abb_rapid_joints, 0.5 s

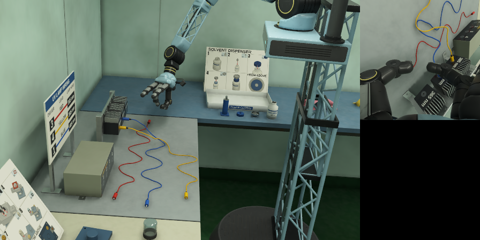R joints 52 80 34 103 -2 18 -104, 626 -58 142, 13 59 -79, 34 72 60, 25, tips 0 -25 158, 30 125 157, 0 23 160, -30 125 157. Torso joints 859. Camera 289 1747 898, 12 -91 -41, -99 -15 6
MoveAbsJ [51.8,80.3,33.9,102.8,-2.4,18.3,-104.4], vmax, fine, tool0;
g_MoveTo 25.5;
Set_thumb [0.0,-25.5,157.6];
Set_index [30.3,124.6,156.8];
Set_middle [0.0,23.3,160.0];
Set_ring [-30.3,124.6,156.7];
Set_torso [859.1];

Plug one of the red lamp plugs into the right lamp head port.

MoveAbsJ [40.4,70.9,21.7,109.1,5.5,8.1,-88.4], vmax, fine, tool0;
g_MoveTo 25.3;
Set_thumb [0.0,-25.4,157.8];
Set_index [30.3,124.7,156.7];
Set_middle [0.0,23.4,159.9];
Set_ring [-30.3,124.0,157.5];
